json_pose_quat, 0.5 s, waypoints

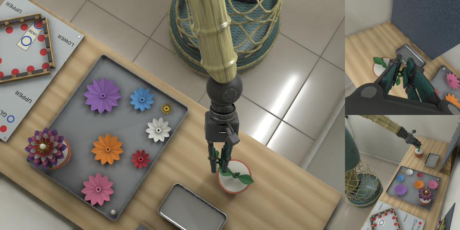R 822 130 211, 65 22 -72, 32 -95 0, 15. Camera 985 50 1382, -20 -6 -98, -32 95 0
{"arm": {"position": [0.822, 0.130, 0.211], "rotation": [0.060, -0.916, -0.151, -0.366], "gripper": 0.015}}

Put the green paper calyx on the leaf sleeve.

{"arm": {"position": [0.833, 0.195, 0.215], "rotation": [0.067, -0.913, -0.163, -0.369], "gripper": 0.013}}
